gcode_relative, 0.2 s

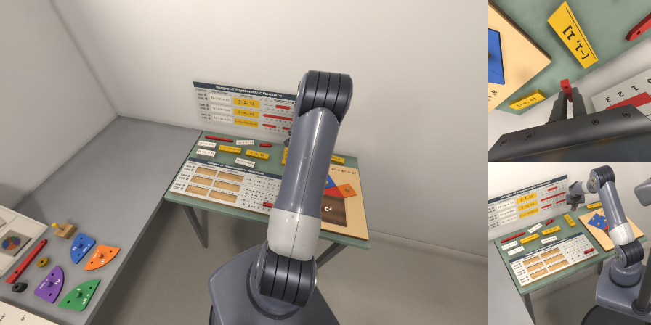R 499 -414 81, 21 -38 -90, 88 48 0, 13. Base. Camera 11 119 719, 59 -28 -76, -42 -91 0

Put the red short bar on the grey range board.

G91 G1 X-6.0 Y18.7 Z27.0 A0.0 B0.0 C8.8 S0.2
